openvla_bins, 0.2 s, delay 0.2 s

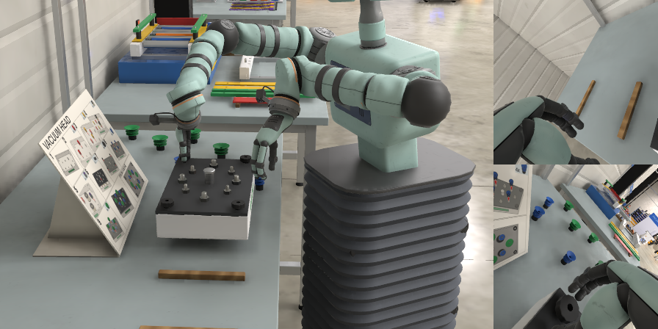R -158 -26 1771, 0 93 37, -3 -37 93, 42, tips 13 12 104, 20 67 105, 6 66 106. L 40 11 1421, 0 93 37, 47 -32 82, 38, tips 13 -14 105, 20 -65 106, 5 -65 105. Base. Camera 750, 0 -93 -37

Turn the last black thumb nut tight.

134 129 124 128 124 127 132 128 128 128 128 128 128 128 128 128 128 128 128 128 128 128 120 128 128 128 128 128 128 128 128 128 128 128 128
